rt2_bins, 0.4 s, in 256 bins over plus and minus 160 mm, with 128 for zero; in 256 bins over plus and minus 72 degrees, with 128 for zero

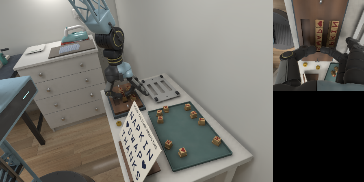R 528 238 45, 3 3 -100, 97 23 4, 10, tips 0 -18 158, 30 95 176, 0 15 161, -30 103 174. Base. Camera 583 -400 502, 1 82 -57, 99 -9 -12

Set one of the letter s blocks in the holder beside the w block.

0 128 129 126 128 128 128 255 128 127 129 128 128 128 128 129 128 128 128 128 128 128 128
